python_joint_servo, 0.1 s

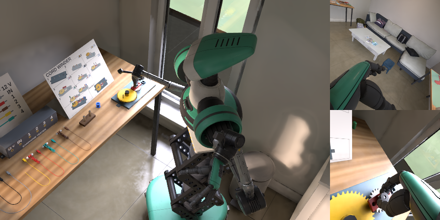R joints -13 12 35 106 -17 -87 70, 250 -575 60, 1 -1 -100, -20 -98 1, 15, tips 18 32 124, 23 59 125, 7 64 126, -10 43 56, -22 42 51. L joints -27 54 102 144 66 -115 107, 223 502 569, 85 -1 -53, 8 -98 15, 96, tips 15 12 123, 21 -106 124, 4 -106 125, -13 -107 122, -28 -104 102. Torso joints 341. Base. Camera 497 1119 1613, -18 -67 -72, -98 18 8
right.servo_j([-0.219, 0.212, 0.613, 1.849, -0.294, -1.517, 1.225])
right.gripper.move(0.015)
right.move_thumb(0.018, 0.032, 0.124)
right.move_index(0.023, 0.059, 0.125)
right.move_middle(0.007, 0.064, 0.126)
right.move_ring(-0.010, 0.043, 0.056)
right.move_little(-0.022, 0.042, 0.051)
left.servo_j([-0.470, 0.936, 1.786, 2.513, 1.154, -2.002, 1.876])
left.gripper.move(0.096)
left.move_thumb(0.015, 0.012, 0.123)
left.move_index(0.021, -0.106, 0.124)
left.move_middle(0.004, -0.106, 0.125)
left.move_ring(-0.013, -0.107, 0.122)
left.move_little(-0.028, -0.104, 0.102)
torso.move(0.341)
base.move(0.000, 0.000, 0.000)

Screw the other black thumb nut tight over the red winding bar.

right.servo_j([-0.173, 0.200, 0.615, 1.826, -0.346, -1.583, 1.283])
right.gripper.move(0.000)
right.move_thumb(0.025, 0.060, 0.113)
right.move_index(0.021, 0.048, 0.120)
right.move_middle(0.006, 0.048, 0.118)
right.move_little(-0.022, 0.041, 0.051)
left.servo_j([-0.468, 0.929, 1.791, 2.510, 1.155, -2.001, 1.866])
